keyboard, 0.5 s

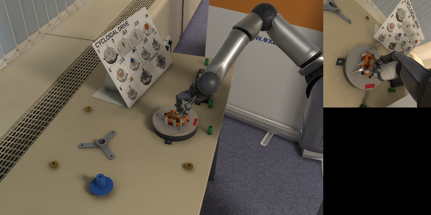R 78 806 1010, 0 100 0, -62 0 79, 4, tips 13 31 104, 20 51 105, 5 45 105, -8 36 49. Base. Camera 903, 0 61 79, 100 0 0

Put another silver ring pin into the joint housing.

> d2 f13 w1 x4 thumb 1 0 0 middle 0 -1 -1 ring 0 -1 1
